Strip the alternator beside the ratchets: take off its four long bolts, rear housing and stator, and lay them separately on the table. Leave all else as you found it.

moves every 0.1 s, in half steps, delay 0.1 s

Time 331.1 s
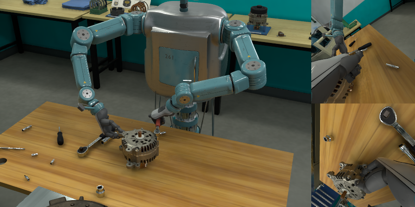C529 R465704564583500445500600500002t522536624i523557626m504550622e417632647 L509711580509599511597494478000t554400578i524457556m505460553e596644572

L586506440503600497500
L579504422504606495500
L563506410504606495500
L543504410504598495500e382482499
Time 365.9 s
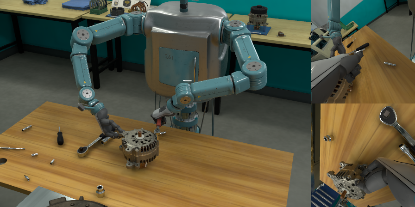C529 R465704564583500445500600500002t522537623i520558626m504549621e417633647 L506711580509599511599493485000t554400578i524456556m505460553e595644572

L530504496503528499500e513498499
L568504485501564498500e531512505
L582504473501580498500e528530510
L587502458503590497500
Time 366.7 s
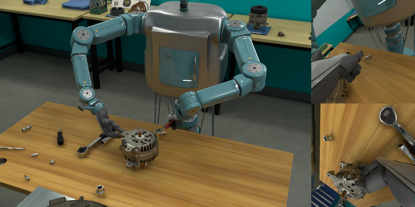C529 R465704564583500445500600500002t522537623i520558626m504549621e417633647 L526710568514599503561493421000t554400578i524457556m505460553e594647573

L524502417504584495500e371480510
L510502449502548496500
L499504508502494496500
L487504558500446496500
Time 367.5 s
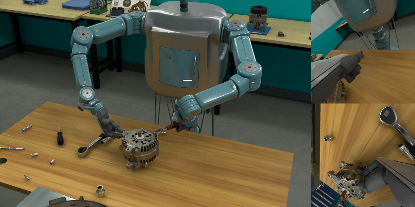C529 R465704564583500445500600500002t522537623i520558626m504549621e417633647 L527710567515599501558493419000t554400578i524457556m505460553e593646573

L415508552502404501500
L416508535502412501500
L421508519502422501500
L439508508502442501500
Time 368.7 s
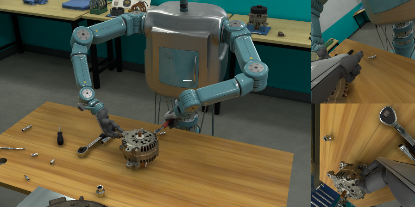C529 R465704564583500445500600500002t522537623i521558626m504549622e417633647 L523710571514599504571493430000t554400578i524457556m505460553e596646573

L538504410504594495500e379492505
L519504423504578495500
L507504466502534496500
L496504524500478496500
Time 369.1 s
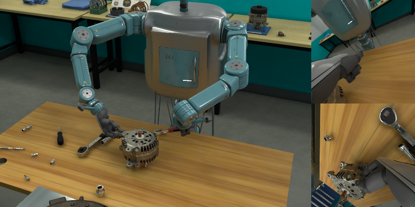C529 R465704564583500445500600500002t522536624i521558626m504549622e417633647 L532710553514599496513494401000t554400578i524457556m505460553e576644573

L484506570499434497500
L466506590501410498500e602508493
Ri498478490m500499499 L448506591501400498500
L430506583501396498500
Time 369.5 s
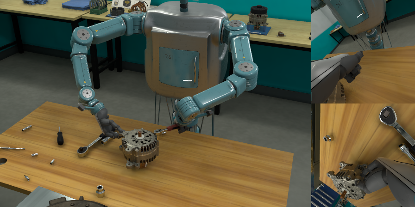C529 R465704564583500445500600500002t522536624i521557626m504549622e417633647 L529710564515599500547493412000t554400578i524457556m505460553e590645572

L419506567503400499500
Rt496528487i496480491m501499499 L418508546502408501500
L417510528500416500500e480488495
L425510515500426500500e463488494
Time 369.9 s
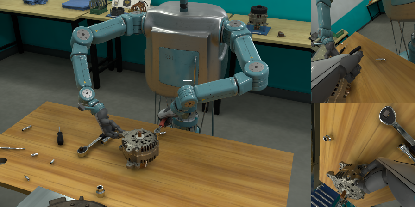C529 R465704564583500445500600500002t523536624i524557626m504548621e417633647 L512710578511599509593493465000t554400578i524456556m505460553e598646573

L449508506502452501500e469494497
L505508498503504499500e498498499
L554508492502550496500e522496501
L580506479502574496500e527504503
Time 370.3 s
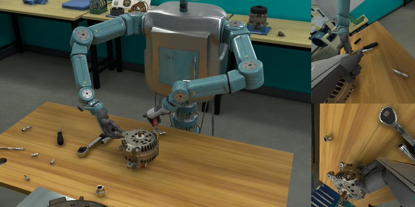C529 R465704564583500445500600500001t523536624i524557626m505548621e417632646 L503710581506599512600494495000t554400578i524456556m505460553e593643572

L585506468503584497500e516512503
L589506448503596497500e493512501
L584506430503604497500e461506498
Rt498528487m500501501 L572504414504606495500e426502498
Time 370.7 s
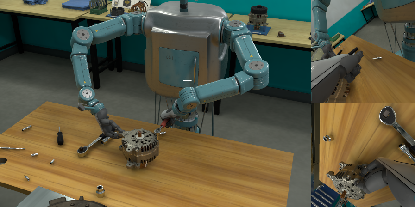C529 R465704564583500445500600500001t523536624i524557626m505548621e417632647 L520710574513599506581493441000t554400578i524456556m505460553e598644572

Rt496528487m499500500 L553504406504604495500e393498500
L534504410504592495500e375496510
L517502424502576495500e373496520
L505500454502546495500e408500520
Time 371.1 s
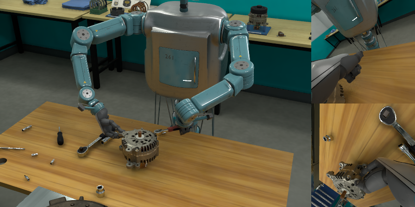C529 R465704564583500445500600500001t523536624i524557626m504548621e417632647 L532710556514599497522494403000t554400578i524457556m505460553e580644572

L501502483502518496500e456502511
hold
hold
L498500528500474496500
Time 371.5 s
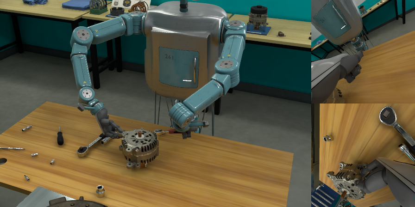C529 R465704564583500445500600500001t523536624i524557626m504548621e417632647 L532710550514599495502494400000t554400578i524456556m505460553e570643574

L492502558499446497500
L476504583500420500500e608504485
L459502591503406499500
L439504591503396499500
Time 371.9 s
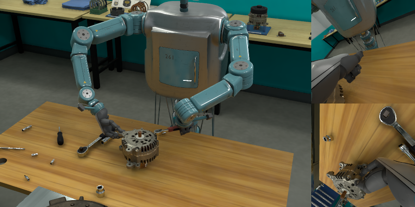C529 R465704564583500445500600500001t523536624i524557626m504548621e417632647 L530710560515599498535493407000t554400578i524456556m505460553e586644572

L425504578503396499500
L416506559502402501500e515494500
L416506541502410501500e489482495
L421508524500420500500
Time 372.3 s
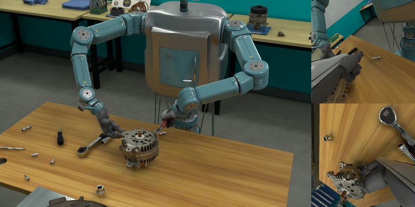C529 R465704564583500445500600500001t523536624i524557626m504548621e417632647 L516710577512599508589493454000t554400578i524456556m505460553e598644572

Rt497528488i496480491m501500500 L427506511503430499500
L463506503503466499500
Rt501528487i498479490m500502501 L519500497502518501500
Rt502528487i502476489 L565500487501560498500
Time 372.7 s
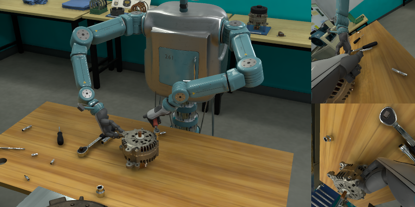C529 R465704564583500445500600500002t520536624i518558626m504548621e417632647 L502711581507599513600493499000t554400578i524456556m505460553e592641571

L581500477503578499500e533530508
L583500463504588500500
Ri500478490 L586502445505598498500
L579502426503604497500
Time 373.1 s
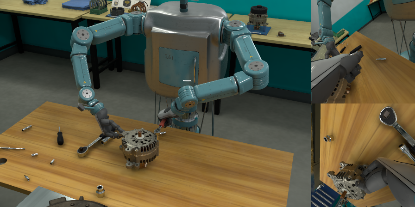C529 R465704564583500445500600500002t520536624i520557625m504550622e417633647 L517710576512599508587493451000t554400578i524456556m505460553e598645572

Rt499527487m500498499 L565502413503606497500
Rt502528487m501500500 L548500408504600495500
Rt499527487m500498499 L527500416504586495500
Rt502528487m500501500 L512500444504558495500
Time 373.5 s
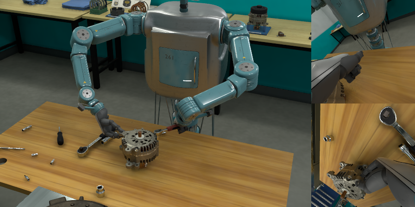C529 R465704564583500445500600500002t520536624i520557625m504549621e417633647 L531710559515599498532494406000t554400578i524456556m505460553e585645572

L502500496502506496500e481494503
L490502546499456497500e561498490
Rt499527487m500498499 L475502579499422497500e601504490
L454502593501404498500e596510497
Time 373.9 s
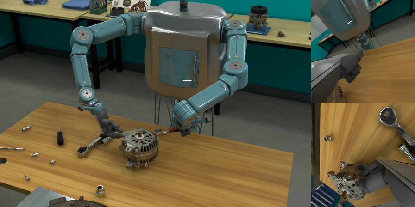C529 R465704564583500444499600500002t521536624i520557626m504550621e417632647 L532710556515599497523493403000t554400578i524457556m505460553e581644572

R501500503500500500500 L501500487500512500500e484500502
hold
hold
L504500500
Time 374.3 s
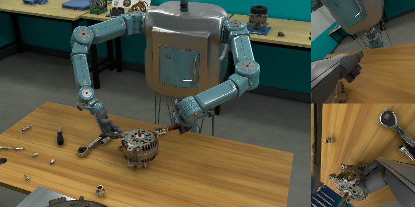C529 R464704563582501443498600500001t521537623i521558626m504548621e418632646 L531710559513599497535493406000t554400578i524457556m505459553e587645572

Rt499527487i499479490
hold
hold
hold
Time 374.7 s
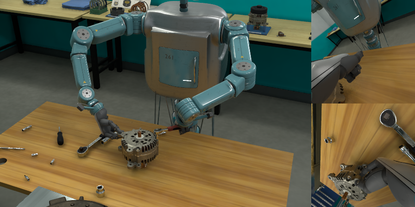C529 R464704563583501444498600500001t524536623i525557625m504548620e418632646 L531710559515599498534493406000t554400578i524457556m505459554e585644572

hold
L502500501501508498500
L503500497503516499500
L503500493502520501500
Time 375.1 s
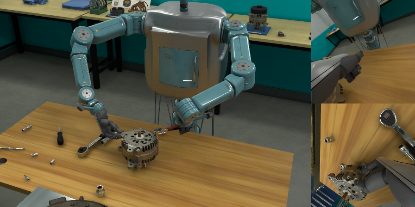C529 R464704563583501444499600501001t525536623i526556625m504548620e418632646 L531710559515599498531494405000t554400578i524457556m505459553e585644572

L503502488498520505500
Rt496528487i494480491 L500500489497516507500
L500500491496512509500
L498500499498504510500
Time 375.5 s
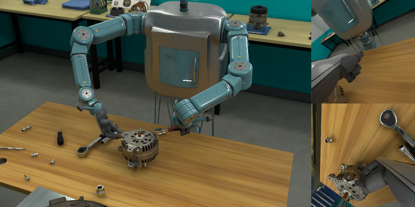C529 R464704563583501444498600500001t521537623i520557625m504548621e418632646 L531710556511599496521494402000t554400578i524457556m505460553e582645572

Rt502528487 L497498507498498510500
L497498501498504510500
L498498495495510511500
L497498497495508511500
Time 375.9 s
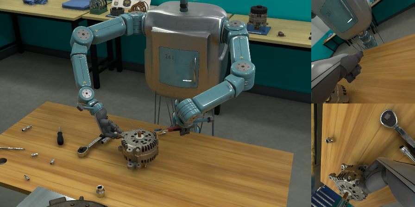C529 R464704563582501443498600499001t521537623i516559626m504548620e418632646 L530710556505600495521494402000t554400578i524457556m505460554e584645572

L498496504496500509500
L498494504499500508500
L500492500499504506500
hold
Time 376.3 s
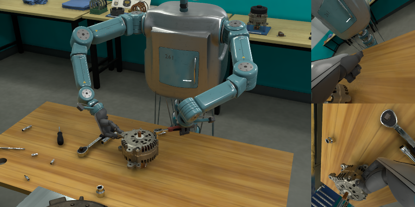C529 R464704563583501443498600499001t521537623i516559626m504548620e417632646 L530710555501600493521493402000t554400578i524457556m505459554e587645572

L497496501
hold
hold
L500490500
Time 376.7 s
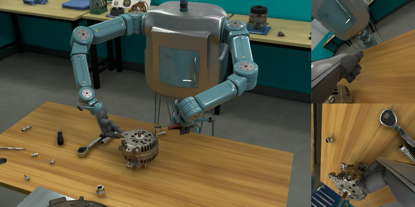C529 R464704563583501444498600499001t521537623i516559626m504548621e417632647 L529709556499600493519493402000t554400578i523457556m505459554e587645572

L501482498
L500468496500500500500
L501456498502500496500
Ri503477490m500501501 L503454499502500495500e494470493
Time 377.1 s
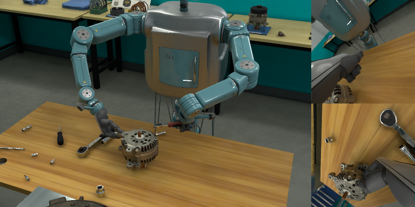C529 R464704563583501444498600499001t521537623i516559626m504548621e417632647 L530705555500600493519493402000t554400578i523457556m505459554e588643572

L502462501502500495500
L500478500502500496500
Ri496481492m500499500 L500492500
hold
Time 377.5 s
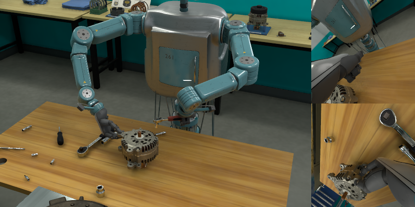C529 R464704563583501444499600500001t525536624i526557625m504549621e418632646 L530698555503600494519494402000t554400578i523457556m505459554e587639571

hold
Rt498522491i496486495 L497502503501496503500
Rt499507498i498495499 L494502508503490503500
Rt500499500i501500500m500501500 L492504514504482506500
R500500500t500498500i501501499m500502500 L487506520504474511500
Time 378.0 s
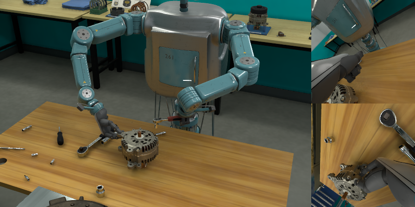C529 R464704563583501444499600500001t524537624i525557626m504548621e418632646 L529698556503600495522495403000t554400578i523457556m505459554e588639571

R497500501t500498499i501502499m500503500 L484510526505468513500
R494500504t500499499i500502499m500504500 L481510527507466514500
R483500514t498496500i500505500m500509502e487508520 L481510529507464514500
R470500522t494489501i498511500m500516503 L481510529507464514500
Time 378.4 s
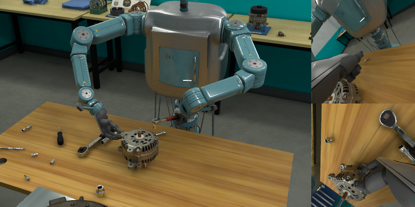C529 R464704563583501444499600500008t525533624i526560625m504551621e417632647 L526700561496600499543501410000t554400578i523457556m505459554e595643572

R461498528500502500500t491482500i498515500m500520503 L482510529507464514500
R460498530t493489500i497510500m500515502 L481512529506464516500
R467500525t496496500i497505500 L483510528505466513500e542508510
R477500516e487508525 L488508523504472511500e533506508
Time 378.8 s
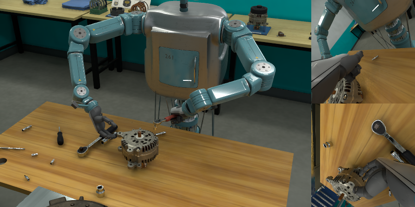C529 R456704569582501443499600500039t517518624i523574625m504571625e413633653 L521703567486599501565510424000t554400578i523457556m505459554e605647574

R488500508i499500500m500502500e493510516 L492504514503484508500
Re498504505
L500500500
hold
